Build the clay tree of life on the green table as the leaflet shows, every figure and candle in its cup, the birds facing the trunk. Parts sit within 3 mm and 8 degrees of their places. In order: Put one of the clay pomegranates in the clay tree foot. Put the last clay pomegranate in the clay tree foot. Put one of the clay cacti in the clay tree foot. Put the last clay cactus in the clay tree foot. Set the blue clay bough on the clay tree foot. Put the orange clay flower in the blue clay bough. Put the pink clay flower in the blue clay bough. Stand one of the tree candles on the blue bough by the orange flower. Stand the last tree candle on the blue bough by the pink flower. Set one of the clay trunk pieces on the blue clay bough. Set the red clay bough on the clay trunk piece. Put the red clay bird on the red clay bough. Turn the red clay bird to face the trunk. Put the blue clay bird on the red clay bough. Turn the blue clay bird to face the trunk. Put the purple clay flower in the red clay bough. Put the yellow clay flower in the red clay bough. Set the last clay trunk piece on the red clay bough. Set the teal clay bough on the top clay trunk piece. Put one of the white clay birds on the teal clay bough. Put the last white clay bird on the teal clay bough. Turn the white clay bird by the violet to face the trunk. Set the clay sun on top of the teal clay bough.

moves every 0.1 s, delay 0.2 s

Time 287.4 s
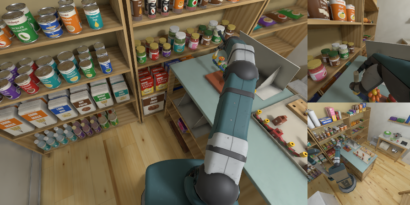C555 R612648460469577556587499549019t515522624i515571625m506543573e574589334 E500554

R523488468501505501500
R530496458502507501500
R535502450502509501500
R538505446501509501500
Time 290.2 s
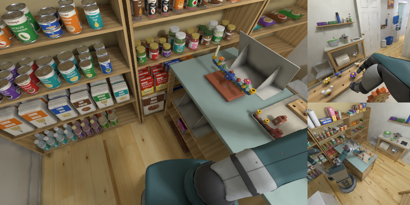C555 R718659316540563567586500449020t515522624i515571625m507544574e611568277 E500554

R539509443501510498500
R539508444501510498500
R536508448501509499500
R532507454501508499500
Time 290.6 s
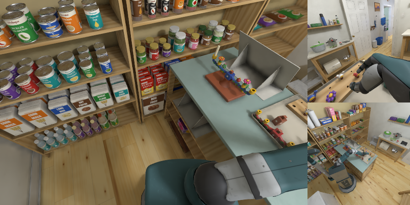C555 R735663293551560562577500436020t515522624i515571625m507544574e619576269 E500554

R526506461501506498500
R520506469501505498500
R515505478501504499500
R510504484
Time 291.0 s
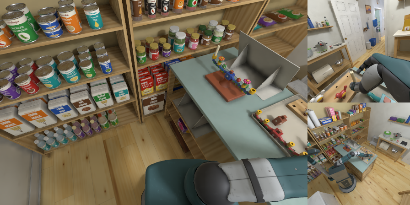C555 R748666275557559557570500429020t515522624i515571625m507544574e625587261 E500554

R505504491
R502504495
R501504498
R500502499
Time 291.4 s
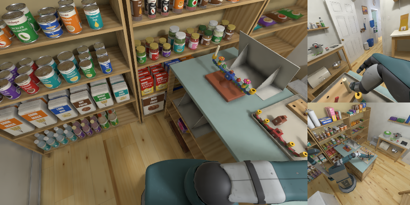C555 R754668267561558555567500426020t515522624i515571625m507544574e627593259 E500554

hold
hold
R500500500500500500500
hold
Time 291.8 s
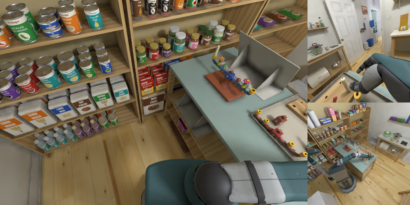C555 R754669266561558555567500426020t515522624i515571625m507544574e627594259 E500554

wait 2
R506505506500499500500
R512511512
R516516515500498500500
R517516516500498500500
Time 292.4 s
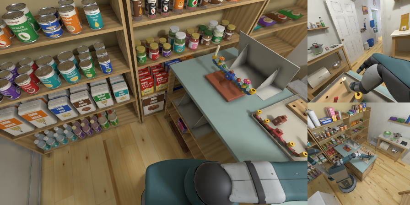C555 R756671268560558555567500426020t515522624i515571625m507544574e628595259 E500554

R514515514500498500500
R511512511
R508508508500499499500
R505505505
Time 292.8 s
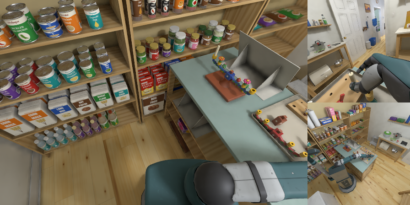C555 R762677274558558557570500428020t515522624i515571625m507544574e631608261 E500554

R503502502
hold
hold
hold
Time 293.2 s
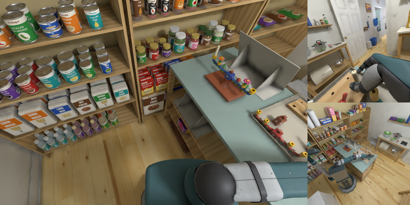C555 R764679276558558557570500429020t515522624i515571625m507544574e632615262 E500554

Rt500505500i500495500
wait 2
Rt500504500i500495500
Rt500504500i500495500
Rt500504500i500495500
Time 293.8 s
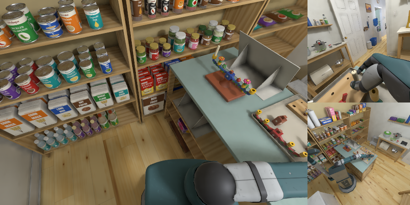C555 R764679276558557557570500429013t515527624i515567625m507544574e632615262 E500554

Rt500504500i501495500
Rt500504500i501495500
Rt500504500i501495500
Rt500501500i500498500
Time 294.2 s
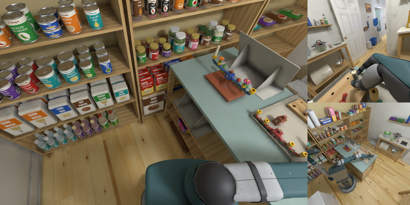C555 R764679276558557557570500429006t515531624i515562625m507544574e632615262 E500554

Rt500505498i500495498m500500499
Rt501507498i501493497m500500497
R500496500
R500489500t500508498i501492498m500500497
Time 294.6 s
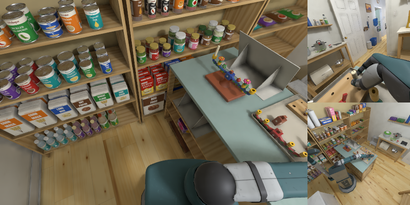C555 R764679276559557557570500429005t515532625i516560626m507544574e632615262 E500554

R500481500m500500497
R499474500m500500497
R495469504500499500500
R488467511t501508498m500500497
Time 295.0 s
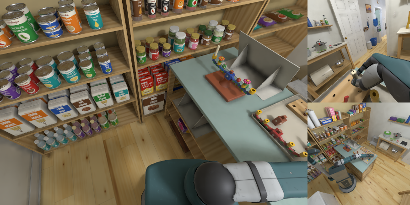C555 R764675276559557557570500429003t515533624i516559626m507544570e631612262 E500554

R479469520500497500500
R469475528500496501500
R463481533500495501500m500500497
R461485536500494500500
